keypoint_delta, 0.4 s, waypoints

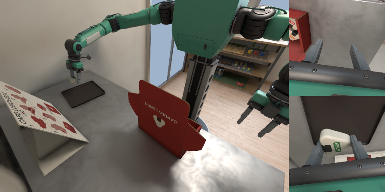R -443 466 764, -15 97 -21, 81 0 -59, 56. L 375 384 314, -24 97 -5, 70 13 -70, 60. Base. Camera 570, 0 62 79, 100 0 0

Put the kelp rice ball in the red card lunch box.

R645425539503500499494500502 L500500500 B500500500
